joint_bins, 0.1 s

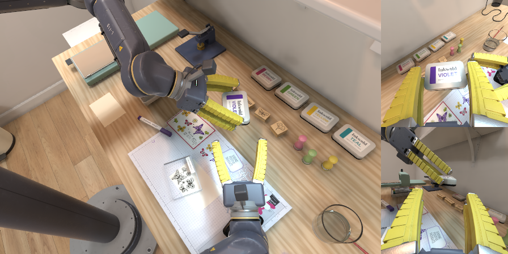R joints 28 22 -23 63 152 -73 100, 683 -135 135, 34 93 14, 94 -34 0, 89. L joints 73 18 -97 97 36 -72 -78, 713 -54 181, 78 -29 -56, -35 -94 0, 92. Camera 553 -367 671, 5 52 -85, 94 -33 -14

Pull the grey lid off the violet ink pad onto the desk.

128 128 128 128 128 128 128 206 128 128 128 128 128 128 128 191
